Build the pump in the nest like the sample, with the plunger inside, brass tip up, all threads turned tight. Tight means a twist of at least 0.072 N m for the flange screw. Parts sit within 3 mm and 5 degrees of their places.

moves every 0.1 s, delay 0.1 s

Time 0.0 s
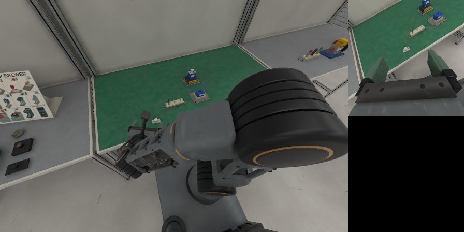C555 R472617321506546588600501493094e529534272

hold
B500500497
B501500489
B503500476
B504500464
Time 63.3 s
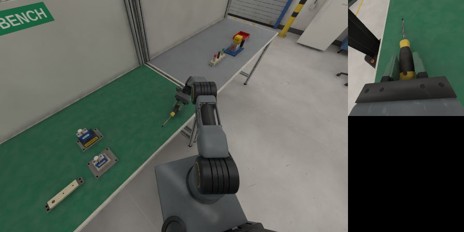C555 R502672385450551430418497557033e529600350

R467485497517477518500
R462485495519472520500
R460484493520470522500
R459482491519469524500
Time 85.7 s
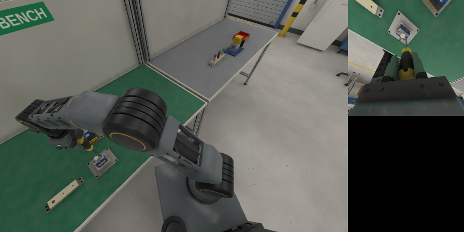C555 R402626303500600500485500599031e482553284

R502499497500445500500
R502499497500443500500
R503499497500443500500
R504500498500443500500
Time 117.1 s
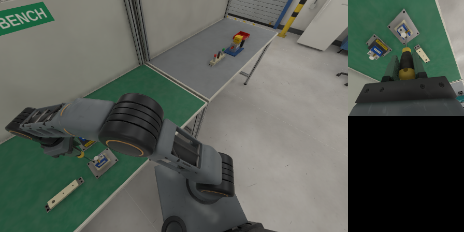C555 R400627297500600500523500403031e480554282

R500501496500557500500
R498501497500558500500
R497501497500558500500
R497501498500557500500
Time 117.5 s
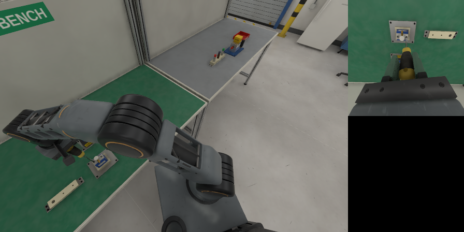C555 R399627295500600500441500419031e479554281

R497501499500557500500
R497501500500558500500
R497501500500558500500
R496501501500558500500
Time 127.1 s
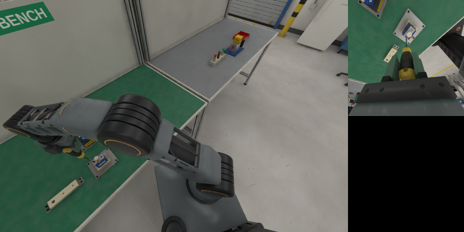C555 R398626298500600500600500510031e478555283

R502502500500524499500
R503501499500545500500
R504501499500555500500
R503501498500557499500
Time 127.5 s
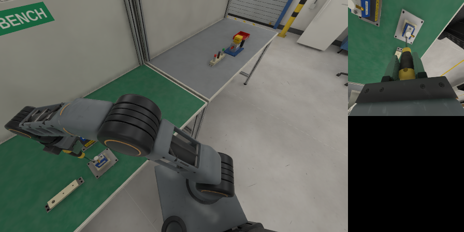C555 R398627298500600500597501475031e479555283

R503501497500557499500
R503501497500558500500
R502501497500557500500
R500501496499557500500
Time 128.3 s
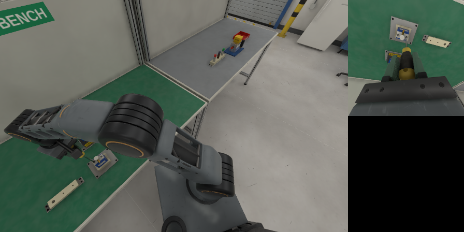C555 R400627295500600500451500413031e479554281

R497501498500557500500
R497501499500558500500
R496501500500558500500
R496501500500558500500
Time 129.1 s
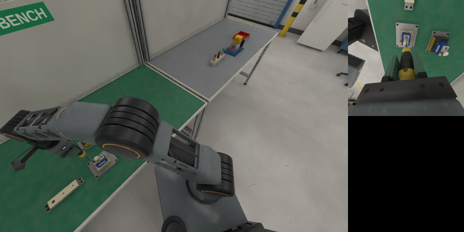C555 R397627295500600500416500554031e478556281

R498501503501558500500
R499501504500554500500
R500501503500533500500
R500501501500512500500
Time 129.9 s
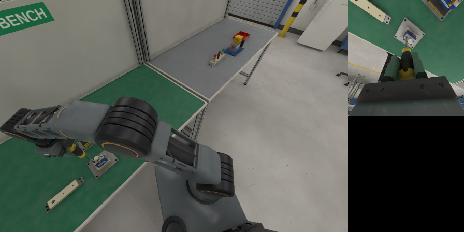C555 R396627296500600500496500600031e477557282

R500494499500475500500
R501497497500457500500
R502499496500449500500
R502500497500448500500
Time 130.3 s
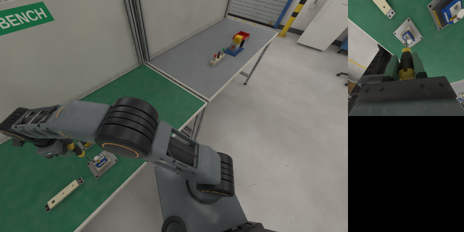C555 R396626296500600500460500592031e477556282

R503499498500448500500
R503499499499448500500
R503500499499447500500
R504500500500448500500
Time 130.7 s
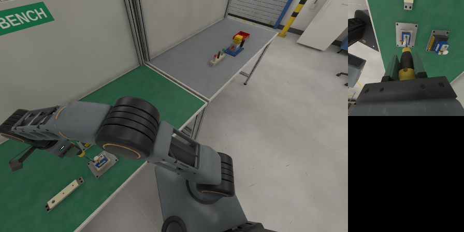C555 R397626295500600500407500537031e478555281

R504500500500448500500
R504499501500448500500
R503500502500447500500
R503500502499448500500
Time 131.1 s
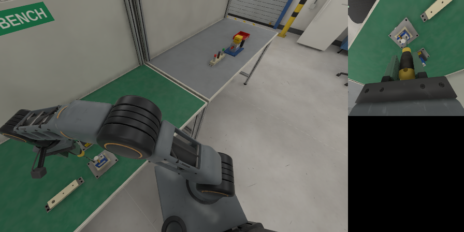C555 R399626295500600500408500460031e479554281

R502500502499448500500
R502499503500448500500
R501499503500448500500
R501500503500451500500
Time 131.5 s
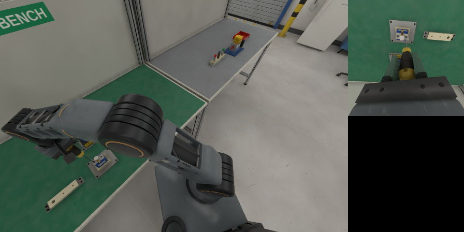C555 R400626296500600500464500407031e480554281

R500502502500469501500
R500503501
R501503500500498500500
R501503500500504500500
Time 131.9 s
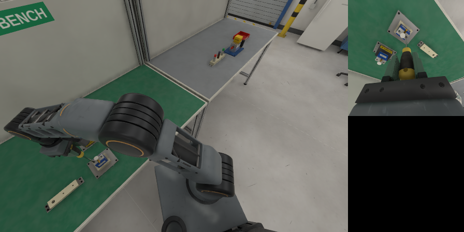C555 R400627297500600500510500400031e480554282

R500502498500524500500
R499501497500546500500
R498501496500556500500
R498501497500557500500
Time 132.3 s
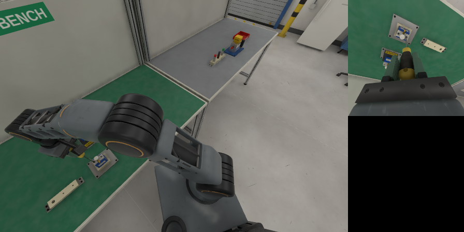C555 R400627296500600500475500403031e480554282

R498501497500558500500
R497501498500558500500
R497501499500558500500
R496501500500558500500
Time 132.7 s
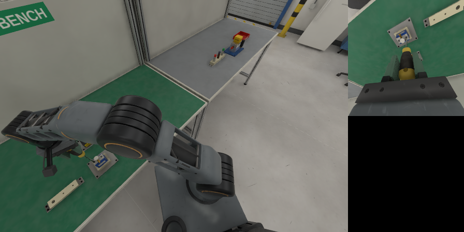C555 R399627295500600500410500457031e479555281

R496501501500558500500
R497501501500555500500
R498501501500536500500
hold
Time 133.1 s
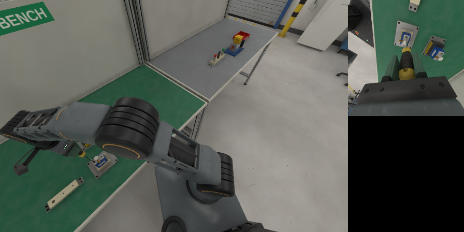C555 R397627295500600500407500537031e478556281

hold
hold
R501500500500498501507
R501498500500495500500
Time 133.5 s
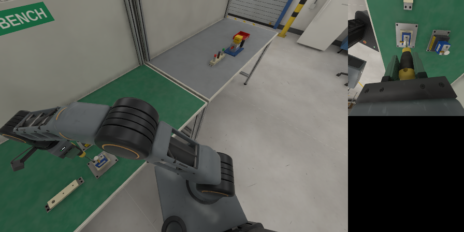C555 R397627295500600500412500547031e477556281

R500491500500495500500
R500483501
R501477502
R502478506499500499500
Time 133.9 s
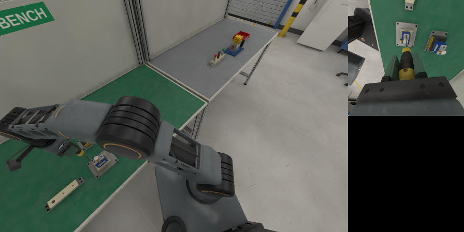C555 R397622295500600500410500543031e479555281

R506489515497500498500
R510501526496501496500
R515510537494502495500
R519515543492502495500
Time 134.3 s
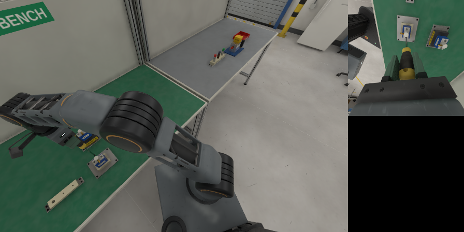C555 R400619303504600495410506543031e479555284

R523517545492501495500
R525517544491501496500
R528517544490502496500
R529517543490503497500
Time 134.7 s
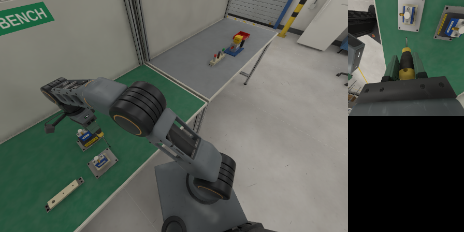C555 R411627323511598481412518544031e479558295

R531516540490503499500
R533516539489502500500
R534515538489502501500
R536515537488503501500
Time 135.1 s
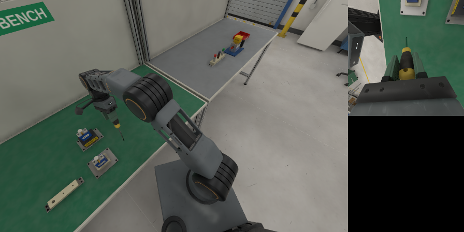C555 R424634341511593465414527543031e482562308

R538514534488503503500
R539514533488503504500
R540513531489504505500
R542513530489504506500
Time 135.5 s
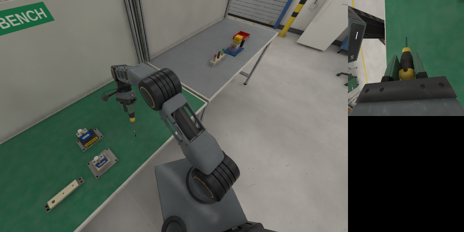C555 R441640356505585448414530542031e489567320

R544513528489505508500
R544512526490505509500
R545511523490505510500
R546511522490506512500
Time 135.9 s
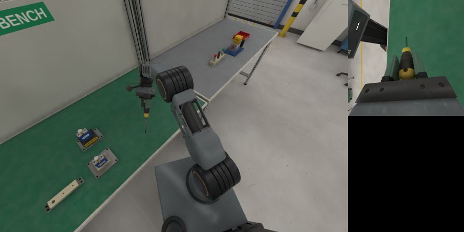C555 R460646368490576435414526544031e499572331

R547511520491507513500
R548511518493507513500
R549510515494507514500
R548509513495508515500
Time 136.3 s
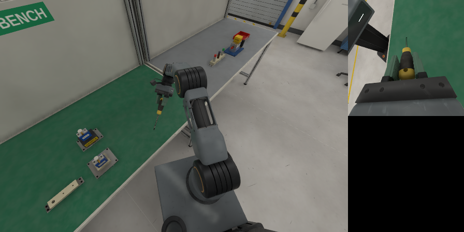C555 R480651376469563429415515550031e512577340

R544509511496508514500
R536510507497506511500
R522514504499503507500
R510518502499502504500
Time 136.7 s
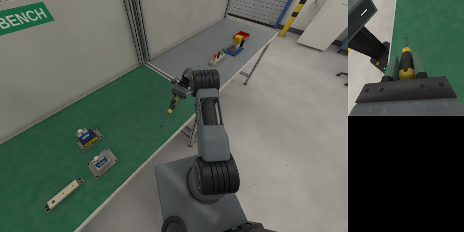C555 R498655380451551430419502558031e526583344

R502514500
R500508498500500500500
R500508499
R502512502
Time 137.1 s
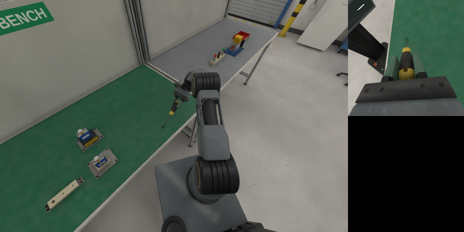C555 R499661380449550430419500559031e528587346

R504518505
R504524506
R504526506
R504525505
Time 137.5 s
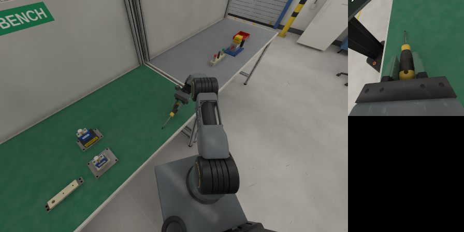C555 R501669383449550430419500559032e529594348

R503523504
R502519503
R501511501
R500503500
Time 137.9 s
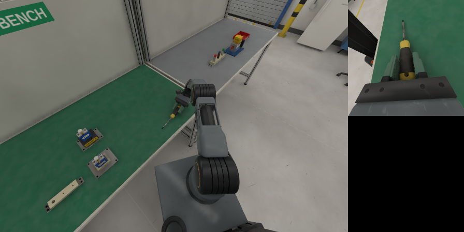C555 R502678384449550430419500559032e530604350

hold
hold
R500501500500500500524
hold
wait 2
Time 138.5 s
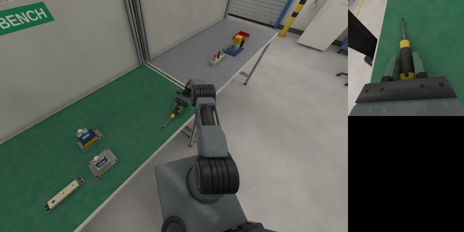C555 R502678384449550430419500559032e530605350

hold
hold
hold
hold
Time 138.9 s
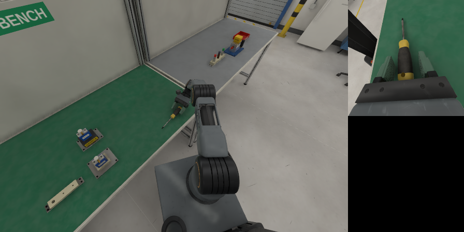C555 R502679384449550430419500559056e530605350

R500496500
R500488500
R500478499500500500538
R500468497
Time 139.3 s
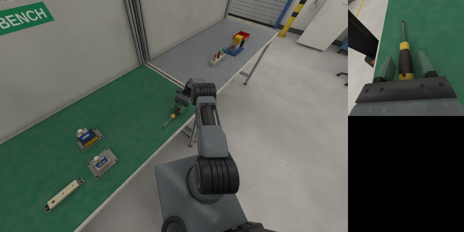C555 R502675384449550430419500559056e530603350

R502462493
R503459486
R504461481
R505465481
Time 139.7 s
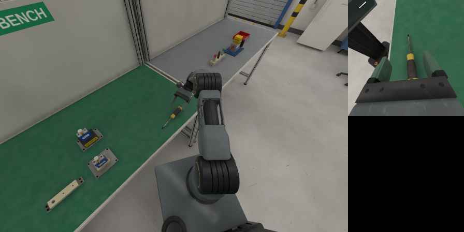C555 R503659380449550430419500559079e530587346

R504472484
R503480489
R501489494
R500496498
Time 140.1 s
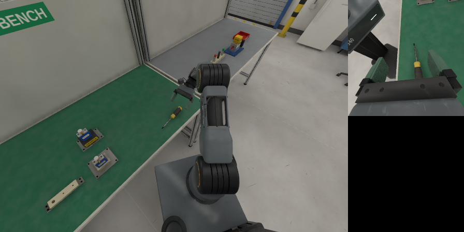C555 R505648374449550430419500559094e531574340

R500499499
hold
hold
hold
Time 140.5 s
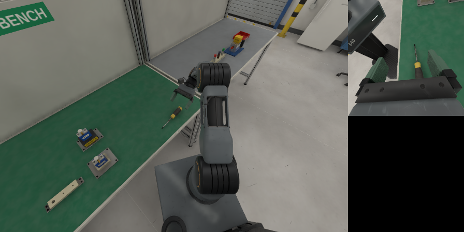C555 R505647373449550430419500559094e531573340

hold
hold
hold
hold
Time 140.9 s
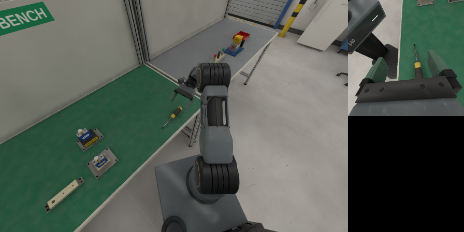C555 R505647373449550430419500559094e531573340

done
